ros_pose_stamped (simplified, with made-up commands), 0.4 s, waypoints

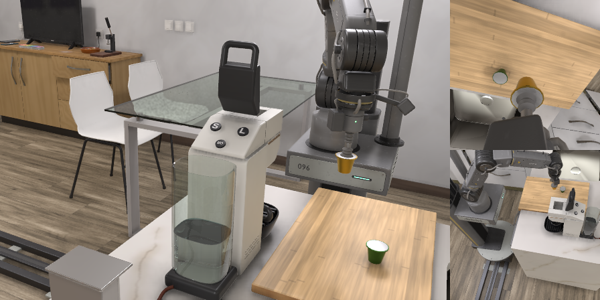R 552 113 194, 0 0 -100, -87 -48 0, 0. Camera 1377 226 489, -86 -38 -34, -42 91 4
pose: {position: {x: 0.5524, y: 0.1135, z: 0.1945}, orientation: {x: 0.861, y: -0.508, z: 0.001, w: 0.000}}
gripper: {position: 0.0000}

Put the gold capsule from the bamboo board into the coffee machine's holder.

pose: {position: {x: 0.5934, y: 0.0209, z: 0.3157}, orientation: {x: 0.861, y: -0.508, z: 0.000, w: 0.001}}
